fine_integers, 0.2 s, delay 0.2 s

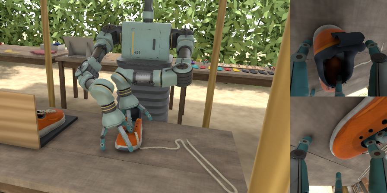R 592 -18 36, -4 32 -94, -16 93 33, 142, tips 0 -82 146, 67 41 148, -71 41 147. L 423 8 43, 6 32 -95, -51 82 25, 142, tips 0 82 147, 71 -41 147, -69 -39 147. Base. Camera 1448 172 535, -94 -11 -32, -13 99 5
59207,-1834,3602,2594,-30746,-5185,14210,0,-8215,14648,6676,4057,14800,-7102,4079,14675,42281,836,4280,-7706,28654,4470,14210,0,8180,14668,7132,-4094,14675,-6904,-3893,14735,0,0,0

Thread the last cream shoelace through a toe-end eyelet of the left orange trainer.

59061,-2087,3818,2646,-30543,-4439,14210,0,-8280,14660,7399,4031,14578,-7031,4028,14686,42401,663,4451,-7673,28653,3703,14210,0,8241,14608,7123,-4089,14682,-7148,-4335,14589,-5,-1,-2
